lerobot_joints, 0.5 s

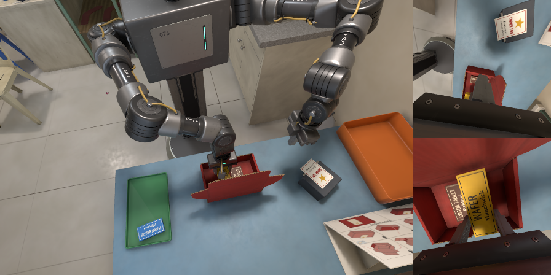R joints 92 -7 -120 82 -61 1 7, 512 10 861, 9 -1 -100, -12 -99 0, 51. L joints 111 34 -115 96 -71 18 54, 553 262 1032, -1 -9 -100, 99 -13 0, 0. Torso joints 774. Base. Camera 810 -105 1717, -48 10 -87, 31 95 -6
{"right_j1.pos": 91.8, "right_j2.pos": -6.7, "right_j3.pos": -119.7, "right_j4.pos": 81.8, "right_j5.pos": -61.0, "right_j6.pos": 0.9, "right_j7.pos": 6.7, "right_grip.pos": 46, "left_j1.pos": 110.6, "left_j2.pos": 33.7, "left_j3.pos": -115.2, "left_j4.pos": 95.9, "left_j5.pos": -70.7, "left_j6.pos": 18.5, "left_j7.pos": 54.3, "left_grip.pos": 0, "t1.pos": 774.5, "forward.pos": 0.0, "left.pos": 0.0, "turn_left.pos": 0.0}

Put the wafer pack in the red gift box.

{"right_j1.pos": 81.0, "right_j2.pos": -8.6, "right_j3.pos": -122.3, "right_j4.pos": 69.8, "right_j5.pos": -57.8, "right_j6.pos": -3.5, "right_j7.pos": -1.7, "right_grip.pos": 60, "left_j1.pos": 110.5, "left_j2.pos": 33.7, "left_j3.pos": -115.3, "left_j4.pos": 95.9, "left_j5.pos": -70.5, "left_j6.pos": 18.3, "left_j7.pos": 54.3, "left_grip.pos": 0, "t1.pos": 776.1, "forward.pos": 0.0, "left.pos": 0.0, "turn_left.pos": 0.0}
